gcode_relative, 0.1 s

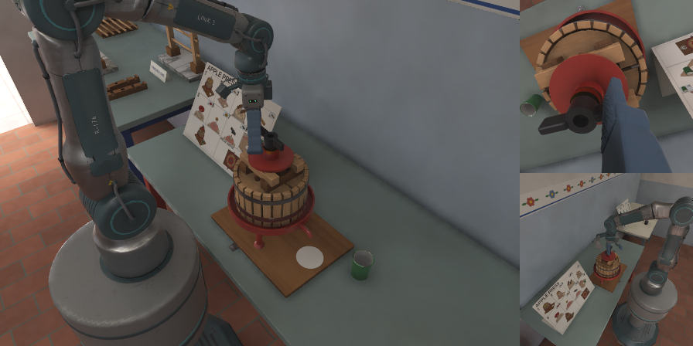R 396 37 336, 0 -1 -100, 53 85 -1, 90. Base. Camera -19 -645 904, 40 64 -66, 84 -55 -2

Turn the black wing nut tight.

G91 G1 X0.4 Y0.4 Z-0.1
